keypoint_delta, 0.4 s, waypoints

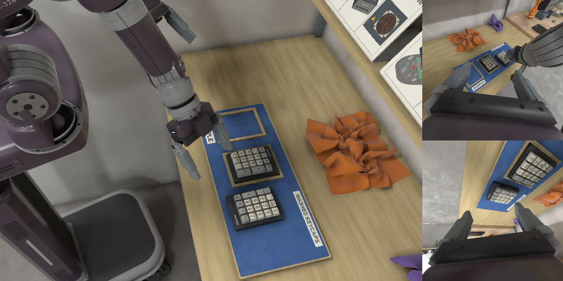R 0 661 455, 39 85 -35, 68 -1 73, 94. L -78 516 656, 71 53 -46, -54 -1 -84, 94. Base. Camera 1678, 0 79 61, 100 0 0

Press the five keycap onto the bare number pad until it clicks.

R499498498501499499499500500 L501500500500500501500500501 B500500500
